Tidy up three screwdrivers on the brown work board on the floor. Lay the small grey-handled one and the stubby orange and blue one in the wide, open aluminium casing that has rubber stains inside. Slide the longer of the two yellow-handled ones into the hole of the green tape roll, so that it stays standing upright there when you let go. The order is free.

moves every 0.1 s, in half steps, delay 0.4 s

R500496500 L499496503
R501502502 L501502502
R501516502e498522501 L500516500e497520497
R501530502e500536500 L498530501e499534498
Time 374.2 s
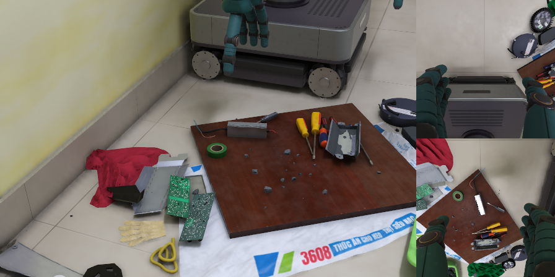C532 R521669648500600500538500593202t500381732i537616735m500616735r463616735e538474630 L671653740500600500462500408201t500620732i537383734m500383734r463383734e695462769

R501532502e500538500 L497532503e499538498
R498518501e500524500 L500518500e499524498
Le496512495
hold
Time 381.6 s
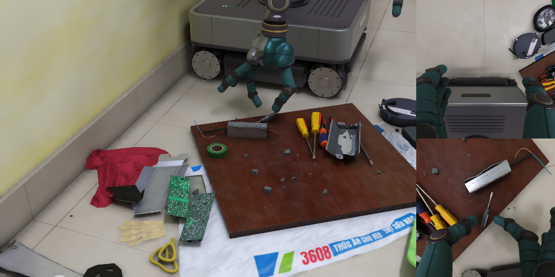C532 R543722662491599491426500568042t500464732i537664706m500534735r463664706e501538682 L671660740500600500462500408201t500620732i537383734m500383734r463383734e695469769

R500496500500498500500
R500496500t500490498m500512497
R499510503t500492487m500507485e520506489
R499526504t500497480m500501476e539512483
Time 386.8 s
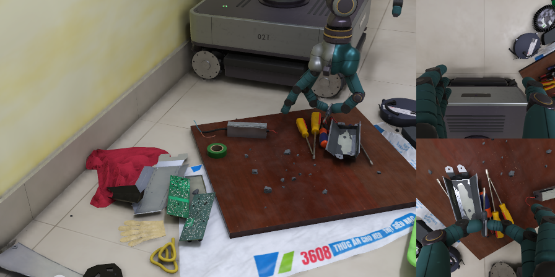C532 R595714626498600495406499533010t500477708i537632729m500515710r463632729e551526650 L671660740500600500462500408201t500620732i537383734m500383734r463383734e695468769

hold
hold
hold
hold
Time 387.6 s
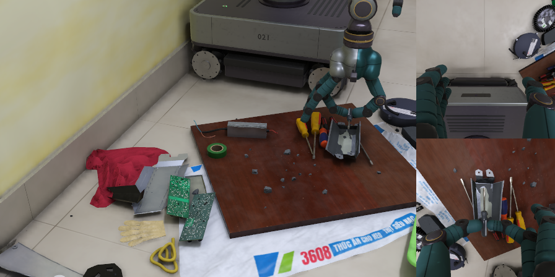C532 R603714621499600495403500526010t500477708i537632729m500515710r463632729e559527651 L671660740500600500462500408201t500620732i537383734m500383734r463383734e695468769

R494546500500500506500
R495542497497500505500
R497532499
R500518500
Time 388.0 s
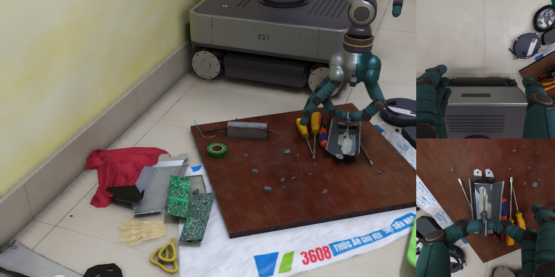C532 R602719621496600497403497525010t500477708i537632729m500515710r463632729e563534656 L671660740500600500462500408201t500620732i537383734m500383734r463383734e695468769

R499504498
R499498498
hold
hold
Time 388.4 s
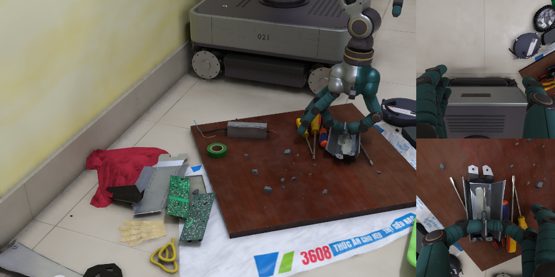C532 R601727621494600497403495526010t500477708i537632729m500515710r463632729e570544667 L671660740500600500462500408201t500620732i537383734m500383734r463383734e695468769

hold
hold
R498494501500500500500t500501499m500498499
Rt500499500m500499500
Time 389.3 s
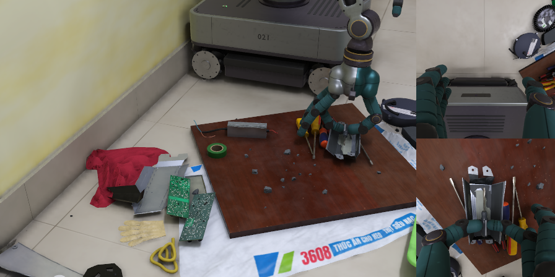C532 R600727620493600496403495525010t500477708i537632729m500515710r463632729e570544668 L671660740500600500462500408201t500620732i537383734m500383734r463383734e695468769

Ri500521487r500521487
Rt500497500i500525484r500525484
Ri500520486m500503500r500520486
R501484502i500512490r500512490
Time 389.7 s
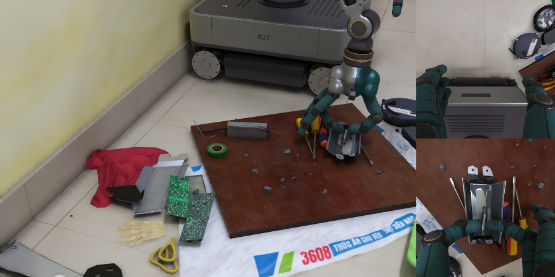C532 R601727620493600496403495525018t500473708i537633728m500520710r463633728e570544667 L671660740500600500462500408201t500620732i537383734m500383734r463383734e695468769

R501464502i500507494r500507494
R490448503
R470440512499498498500t500502500
R447450524499496498500i500501499r500501499
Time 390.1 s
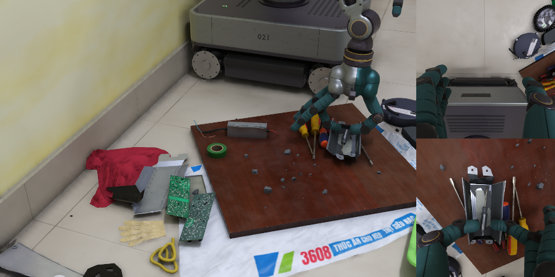C532 R601727620493600496403495526027t500470707i537660710m500525710r463660710e570543666 L671660740500600500462500408201t500620732i537383734m500383734r463383734e695469769

R423470534499496496500
R418486539499498496500e422480488
R421492536499498496500e422492498
R438494529499498498500e438496503
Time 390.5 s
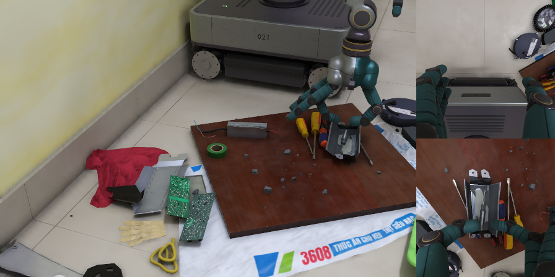C532 R595716622494600492403496524026t500471708i537664707m500525710r463664707e559528651 L671660740500600500462500408201t500620732i537383734m500383734r463383734e695468769

R452496522499500498500e456498506
R471496516e477500506
R486496509500500500500
hold
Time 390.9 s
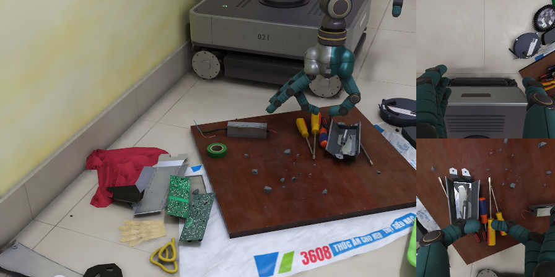C532 R579715629497599489402500522025t500472707i537664706m500526710r463664706e542524649 L671660740500600500462500408201t500620732i537383734m500383734r463383734e695469769

R501496502
hold
Rt500497504m500503504
Rt500483515m500522517
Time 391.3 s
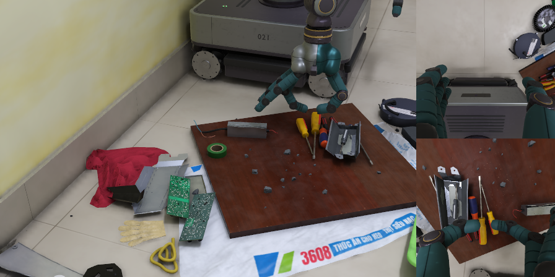C532 R575715631498599489402500522025t500472707i537664706m500526710r463664706e538524650 L671660740500600500462500408201t500620732i537383734m500383734r463383734e695469769

Rt500450527m500555527
Rt500425522m500578520
Rt500425510m500569507
Rt500455500
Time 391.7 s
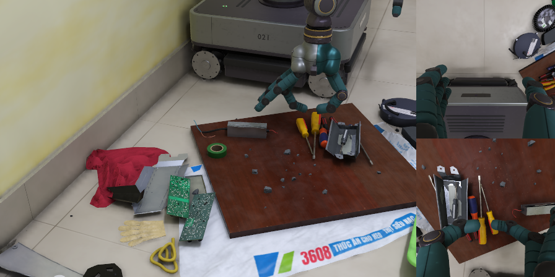C532 R575715631498599489402500522029t500471709i537664706m500527713r463664706e538524650 L671660740500600500462500408201t500620732i537383734m500383734r463383734e695469769

Rt500481498m500516497
Rt500491498
hold
Rt500493498
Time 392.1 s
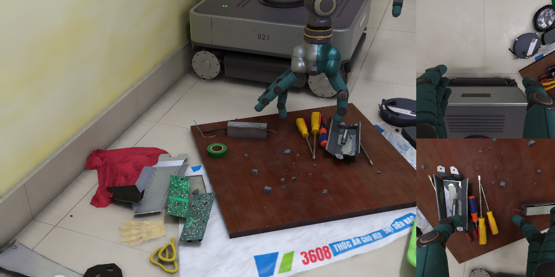C532 R575715631498599489402500522184t500396735i537664706m500608737r463664706e538524650 L671660740500600500462500408201t500620732i537383734m500383734r463383734e695469769

Rt500498499
Rt500492495m500500499
Rt500512505m500487504
Rt500519507
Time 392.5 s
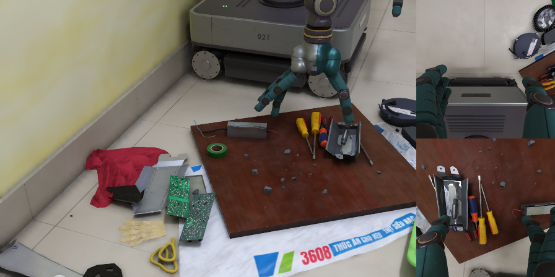C532 R575715631498599489402500522202t500381733i537664706m500616735r463664706e538524650 L671660740500600500462500408201t500620732i537383734m500383734r463383734e695469769

Rt500519507m500487504
Rt500519506m500487503
Rt500514504m500487503
Rt500513504m500487503
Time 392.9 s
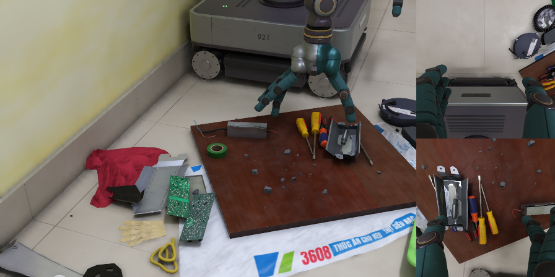C532 R575715631498599489402500522193t500386734i537664706m500608737r463664706e538524650 L671660740500600500462500408201t500620732i537383734m500383734r463383734e695469769

Rt500510502m500487502
Rt500507501m500487502
Rt500505501m500487502
Rt500505500m500487501
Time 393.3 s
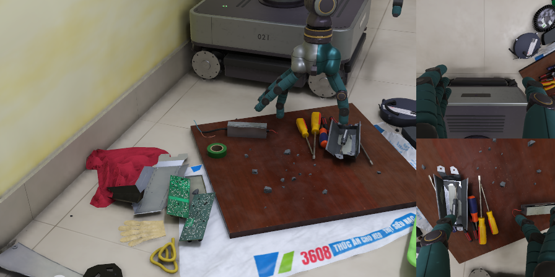C532 R575715631498599489402500522163t500403740i537664706m500595741r463664706e538524650 L671660740500600500462500408201t500620732i537383734m500383734r463383734e695469769

Rt500505500m500487501
Rm500488501
R498498501t500505500m500490500
R496500501501500502500t500506500m500493500
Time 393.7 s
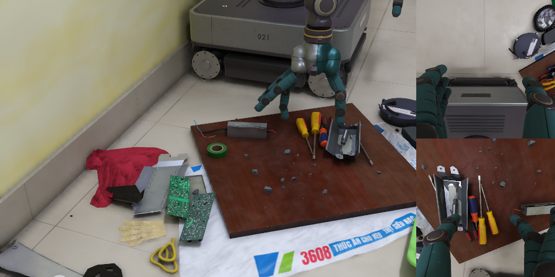C532 R575715631498599489402500522140t500411742i537664706m500580743r463664706e538524650 L671660740500600500462500408201t500620732i537383734m500383734r463383734e695469769

R494500502t500507500m500495499
R494500502501498502500t500507500m500496499
R492502502t500508499m500496499
R494502502501500502500t500507499m500496499
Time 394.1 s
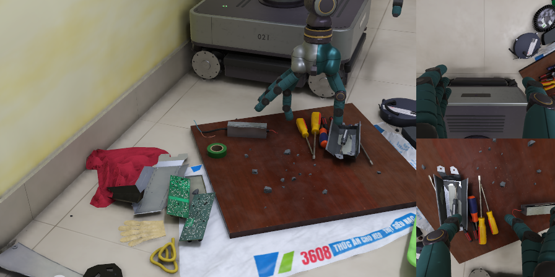C532 R575715631497599490402500522119t500418742i537664706m500565744r463664706e539524650 L671660740500600500462500408201t500620732i537383734m500383734r463383734e695469769

R495500504t500507499m500496499
R495500504499500503500t500508499m500496499
R492502502t500508499m500496499
R494502502501500502500t500508498
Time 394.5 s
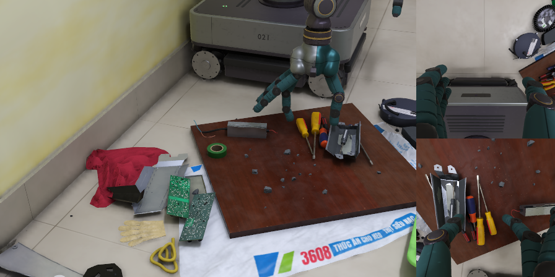C532 R574716631496599490402498521107t500425741i537664706m500560743r463664706e540525650 L671660740500600500462500408201t500620732i537383734m500383734r463383734e695469769

R494500500501500504500t500507498m500497499
R494500500t500507498m500497499
R492502502t500507498m500497499
R490506503499498504500t500508497m500497498
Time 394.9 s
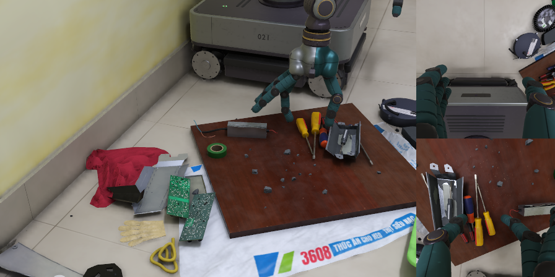C532 R572717631495599490402497521094t500434740i537664706m500556741r463664706e541526651 L671660740500600500462500408201t500620732i537383734m500383734r463383734e695469769

R490512503t500508497m500497498
R493516504t500507497m500497498
R495520504501500502500t500508497m500496498
R498520501t500507496m500496498
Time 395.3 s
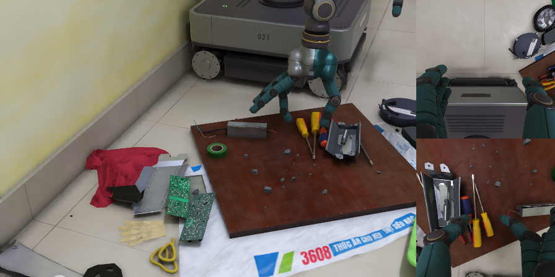C532 R571719631493599491402495521082t500442738i537664706m500553740r463664706e543527651 L671660740500600500462500408201t500620732i537383734m500383734r463383734e695468769

R500520500m500496498
R500518500t500503498m500496498
R500512500m500496498
R501504502
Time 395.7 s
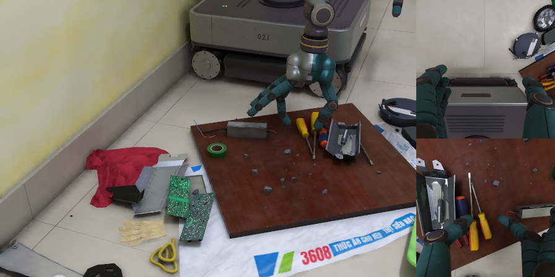C532 R569724632491599492402493520066t500453733i537664706m500547737r463664706e547531655 L671660740500600500462500408201t500620732i537383734m500383734r463383734e695469769

Rm500498499
hold
hold
R502496512m500498500
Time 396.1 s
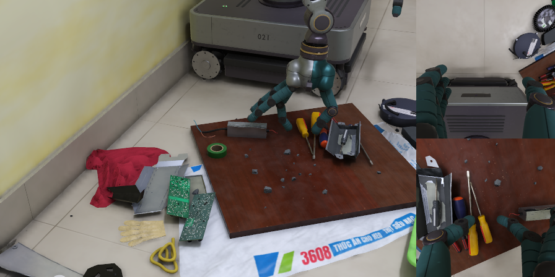C532 R569728632491599492402493520059t500456732i537664706m500543735r463664706e549535657 L671660740500600500462500408201t500620732i537383734m500383734r463383734e695469769

R504496524t500503500i500496503m500494499r500496503
R506496532t500501500i500500501m500498500r500500501
R507496535t500504500i500497503m500494499r500497503
R508496544t500501500i500502498m500502500r500502498
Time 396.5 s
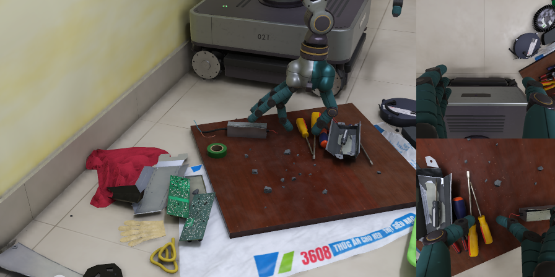C532 R570728633491599491402493520058t500456732i537664706m500542735r463664706e549535657 L671660740500600500462500408201t500620732i537383734m500383734r463383734e695469769

R510496549
R510496551i500502498r500502498
R509496552t500499500
R509496552e482512514
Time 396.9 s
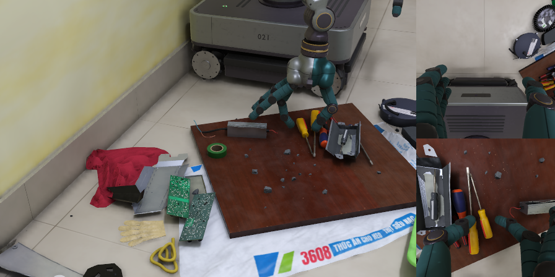C532 R571728640491599491402493520050t500458731i537662708m500537734r463662708e547535658 L671660740500600500462500408201t500620732i537383734m500383734r463383734e695469769

R511496553
R513498553
R509494547
R507476527
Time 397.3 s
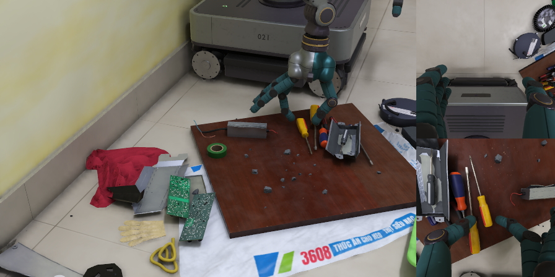C532 R573727650491599491402493520054t500458731i537664706m500540734r463664706e543536660 L671660740500600500462500408201t500620732i537383734m500383734r463383734e695469769

R507460508501500497500
R527468506508500493500
R550488517513500487500
R552500519513500489500
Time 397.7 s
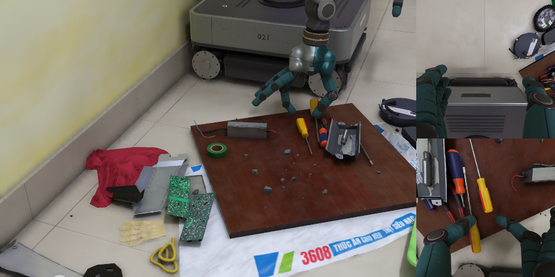C532 R575726661491599490402493520054t500458732i537664706m500540734r463664706e540537661 L671660740500600500462500408201t500620732i537383734m500383734r463383734e695469769

R540502514510500491500
R523500505506500494500
hold
hold
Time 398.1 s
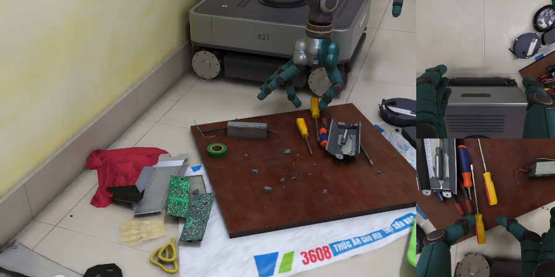C532 R583722664497600496402497520054t500458732i537664706m500540734r463664706e542534657 L671660740500600500462500408201t500620732i537383734m500383734r463383734e695469769

hold
R498502501500496500500t500502500m500498500
R496510499500492500500t500508500m500493500
R495514497500490500500t500501500m500498500
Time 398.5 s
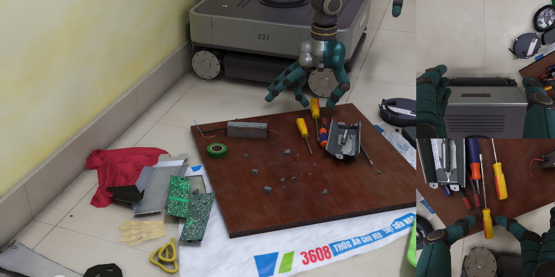C532 R587723665500600500402500520054t500458732i537664706m500540734r463664706e544533657 L671660740500600500462500408201t500620732i537383734m500383734r463383734e695469769

R494514496500490500500t500507498i500494505m500489497r500494505
R495514497498494501500t500502500i500501500m500498500r500501500
R498516501t500504501m500497501e510518518
R501516502t500502501i500503498m500499502r500503498e510520518
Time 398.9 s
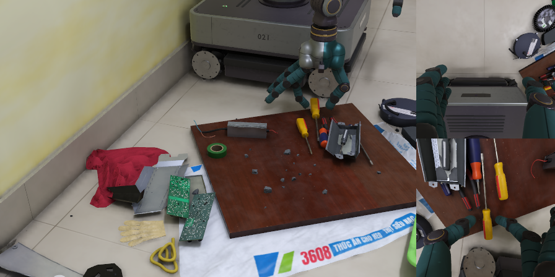C532 R586725665500600500401500516047t500461731i537664706m500537734r463664706e546534657 L671660740500600500462500408201t500620732i537383734m500383734r463383734e695469769

R500514500t500503501e513516515
R498514501t500507498i500496503m500490497r500496503e513514513
R500512500t500502500i500499500m500499500r500499500e513514513
Re509510508
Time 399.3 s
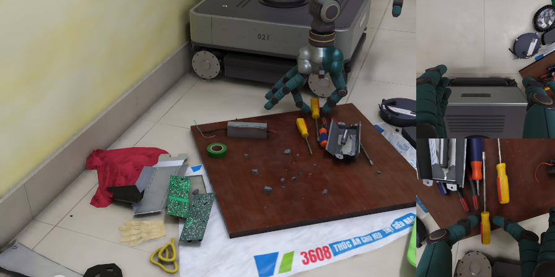C532 R586730664500600500401500512040t500465732i537665706m500533734r463665706e549537660 L671660740500600500462500408201t500620732i537383734m500383734r463383734e695468769

hold
R498500501t500497502
R498500501500500500500i500501500r500501500
Rt500496502m500503501
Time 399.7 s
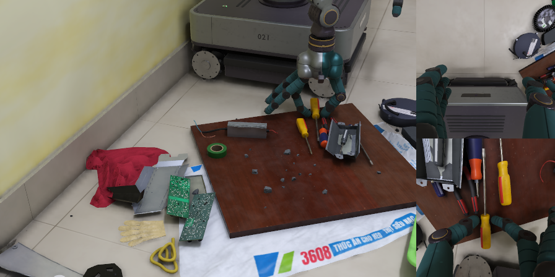C532 R586732664500600500401500512030t500469731i537662708m500527733r463662708e551540662 L671660740500600500462500408201t500620732i537383734m500383734r463383734e695469769

hold
Rt500500501m500499501
Rt500504501m500497501
R498498501m500496500
